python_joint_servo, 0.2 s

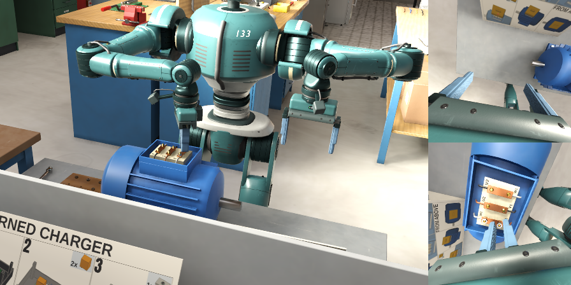R joints 85 19 -85 105 -95 94 -33, 390 -13 258, 1 0 -100, -88 -48 -1, 16. L joints 108 73 -99 119 -81 94 -134, 378 316 325, 0 -1 -100, 0 -100 1, 110. Torso joints 458. Base. Camera 1507 409 850, -86 -26 -44, -31 95 5
right.servo_j([1.476, 0.330, -1.490, 1.838, -1.651, 1.641, -0.569])
right.gripper.move(0.016)
left.servo_j([1.887, 1.268, -1.726, 2.073, -1.411, 1.649, -2.337])
left.gripper.move(0.110)
torso.move(0.458)
base.move(0.000, 0.000, 0.000)

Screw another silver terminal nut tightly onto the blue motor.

right.servo_j([1.485, 0.332, -1.500, 1.839, -1.642, 1.629, -1.075])
